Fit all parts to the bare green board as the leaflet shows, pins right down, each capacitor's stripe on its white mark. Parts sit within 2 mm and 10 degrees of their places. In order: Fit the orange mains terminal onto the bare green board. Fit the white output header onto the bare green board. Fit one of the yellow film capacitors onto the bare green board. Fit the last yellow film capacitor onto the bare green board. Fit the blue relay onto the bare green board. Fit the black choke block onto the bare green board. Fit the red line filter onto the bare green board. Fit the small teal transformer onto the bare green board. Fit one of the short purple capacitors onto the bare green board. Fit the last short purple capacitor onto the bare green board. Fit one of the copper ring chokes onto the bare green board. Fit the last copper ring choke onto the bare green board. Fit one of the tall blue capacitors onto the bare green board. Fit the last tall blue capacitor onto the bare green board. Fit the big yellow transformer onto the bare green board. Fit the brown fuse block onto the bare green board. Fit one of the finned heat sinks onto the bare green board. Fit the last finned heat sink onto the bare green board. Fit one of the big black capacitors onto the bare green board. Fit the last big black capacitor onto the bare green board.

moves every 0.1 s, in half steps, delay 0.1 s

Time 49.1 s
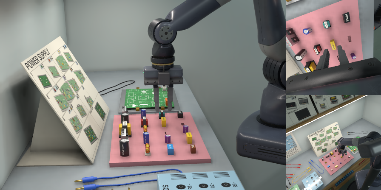C517 R511599535500600500600500503026e578490552

R501522502
R502530501
R502532501502500501500
R502528501
R502520501
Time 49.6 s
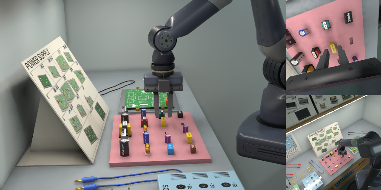C517 R511605535500600501600500503026e575492551

R501512502
R501506502
hold
R502500501
R502500501500500500474
hold
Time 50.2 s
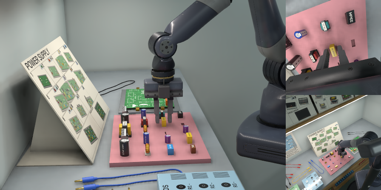C517 R511608535500600501600500503026e573493550

hold
hold
hold
hold
R501496502
R501486502
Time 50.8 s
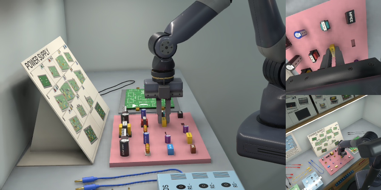C517 R511608535500600501600500503012e573493550

R501474502
R503454511
R504440524
R508442554
R509452581500502500500
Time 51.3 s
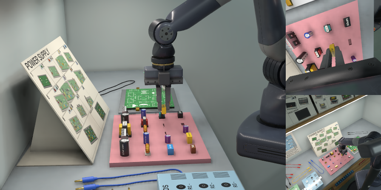C517 R511598539500600501600500503012e578490552

R510466598
R512478607
R513490611
R510496613500502500500
R510500613
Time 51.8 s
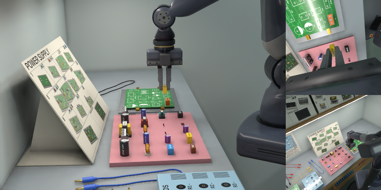C517 R514591567500600500600500502012e586488561

R511504611
R511510611
R510518608
R509532596502502501500
R507542579
